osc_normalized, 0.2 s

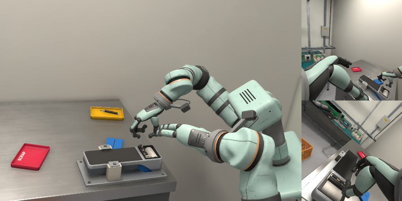R 547 -36 1012, -1 10 -99, 94 35 2, 16, tips 14 18 91, 14 57 91, 5 37 63. L 458 267 1199, 12 -83 -54, -98 -3 -18, 81, tips 13 10 103, 18 -89 104, 3 -89 105. Base. Camera 536 1106 1641, 0 -92 -40, -99 -6 12

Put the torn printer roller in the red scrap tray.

[-0.021, 0.020, -0.135, -0.092, -0.018, 0.051, 0.71, -0.002, 0.009, 0.000, 0.000, 0.000, 0.000, 0.000, 0.000, 0.000, 0.002, -0.002, -0.001, 0.000, 0.000, 0.000, -1.00, 0.000, 0.000, 0.000, 0.000, 0.000, 0.000, 0.000, 0.000, 0.000, 0.000, 0.000, 0.000]
